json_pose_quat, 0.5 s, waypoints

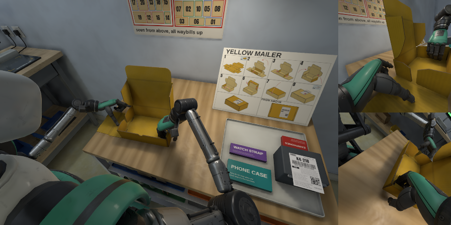R 445 -144 802, 1 -16 -99, -5 99 -16, 28, tips 15 25 124, 20 68 125, 4 68 125, -13 69 121, -27 71 109. L 512 134 804, -1 -66 -75, -81 45 -39, 71, tips 39 11 121, 15 -106 124, 6 -44 74, -10 -40 66, -21 -39 59. Base. Camera 102 -327 1392, 61 30 -73, 35 -93 -9
{"right": {"position": [0.445, -0.144, 0.802], "rotation": [0.001, -0.026, 0.997, -0.078], "gripper": 0.028, "thumb": [0.015, 0.025, 0.124], "index": [0.020, 0.068, 0.125], "middle": [0.004, 0.068, 0.125], "ring": [-0.013, 0.069, 0.121], "little": [-0.027, 0.071, 0.109]}, "left": {"position": [0.512, 0.134, 0.804], "rotation": [0.163, 0.421, -0.835, 0.316], "gripper": 0.071, "thumb": [0.039, 0.011, 0.121], "index": [0.015, -0.106, 0.124], "middle": [0.006, -0.044, 0.074], "ring": [-0.010, -0.040, 0.066], "little": [-0.021, -0.039, 0.059]}, "base": [0.000, 0.000, 0.000]}

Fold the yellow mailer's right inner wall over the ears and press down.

{"right": {"position": [0.447, -0.144, 0.800], "rotation": [-0.001, -0.027, 0.997, -0.076], "gripper": 0.021, "thumb": [0.015, 0.031, 0.124], "middle": [0.004, 0.069, 0.125], "ring": [-0.013, 0.064, 0.121], "little": [-0.027, 0.063, 0.109]}, "left": {"position": [0.511, 0.132, 0.787], "rotation": [0.146, 0.415, -0.837, 0.326], "gripper": 0.076, "thumb": [0.015, 0.016, 0.120], "index": [0.015, -0.105, 0.124], "middle": [0.006, -0.043, 0.074], "ring": [-0.010, -0.040, 0.067]}}
